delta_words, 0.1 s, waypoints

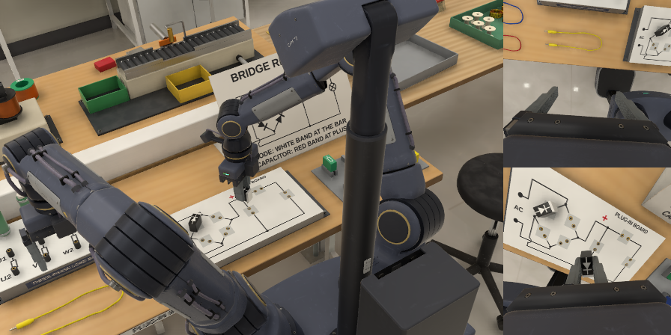R -90 905 959, 1 100 0, 48 0 88, 19. L -379 725 643, 0 100 0, 87 0 49, 110. Base. Camera 1015, -5 65 76, 100 8 0

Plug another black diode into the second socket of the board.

R left 76 down 4 near 55 ccw 5 close 19 L right 0 B500500500
